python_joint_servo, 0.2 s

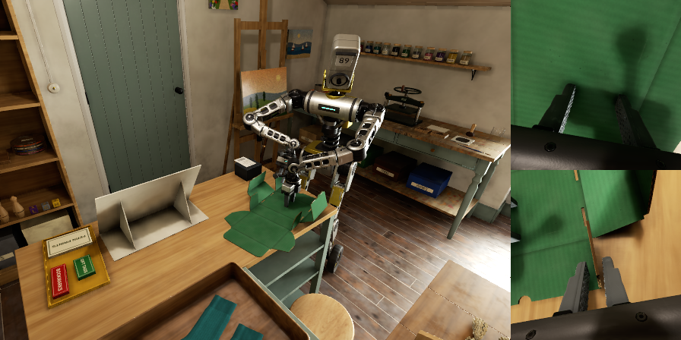R joints 64 38 -109 127 19 -85 106, 362 -121 45, 55 -3 -84, -6 -100 0, 18. L joints 71 5 -98 63 77 -72 -32, 478 -3 15, 0 -1 -100, -100 5 0, 50. Torso joints 458. Base. Camera 1580 475 845, -74 -46 -48, -55 84 4
right.servo_j([1.114, 0.666, -1.901, 2.217, 0.326, -1.476, 1.850])
right.gripper.move(0.018)
left.servo_j([1.238, 0.090, -1.715, 1.103, 1.346, -1.265, -0.552])
left.gripper.move(0.050)
torso.move(0.458)
base.move(0.000, 0.000, 0.000)

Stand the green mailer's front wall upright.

right.servo_j([1.114, 0.670, -1.900, 2.215, 0.326, -1.471, 1.847])
right.gripper.move(0.015)
left.servo_j([1.222, 0.087, -1.720, 1.094, 1.341, -1.246, -0.554])
